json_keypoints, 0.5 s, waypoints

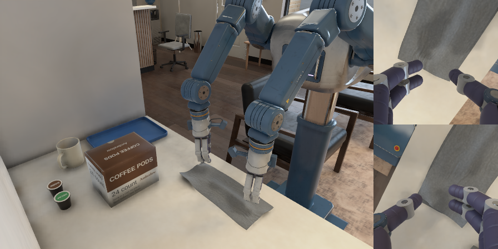R 637 -79 74, -9 12 -99, 83 56 -1, 36, tips 0 -27 145, 12 26 146, -12 26 147. L 663 139 73, 0 1 -100, -93 -35 -1, 36, tips 0 27 146, 12 -26 147, -12 -26 147. Camera 1153 421 595, -57 -66 -49, -75 66 -3
{"right": {"points": [647.6, -92.8, 192.6, 613.6, -94.2, 74.2, 659.9, -63.0, 73.6], "thumb": [0.0, -27.3, 145.3], "index": [11.5, 25.5, 146.2], "middle": [-11.5, 25.6, 146.6]}, "left": {"points": [662.7, 137.8, 193.5, 636.8, 129.4, 73.3, 688.8, 149.2, 73.6], "thumb": [0.0, 27.0, 145.5], "index": [11.5, -25.9, 146.8], "middle": [-11.5, -25.5, 146.7]}}

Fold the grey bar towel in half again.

{"right": {"points": [672.7, -68.8, 155.0, 646.8, -78.0, 35.0, 687.4, -39.7, 36.2], "thumb": [0.0, -27.5, 145.2], "index": [11.5, 26.2, 146.7], "middle": [-11.5, 25.7, 146.5]}, "left": {"points": [668.4, 136.6, 155.3, 650.4, 120.8, 34.4, 688.5, 161.5, 36.3], "thumb": [0.0, 27.1, 145.5], "index": [11.5, -26.1, 146.8], "middle": [-11.5, -24.9, 147.2]}}
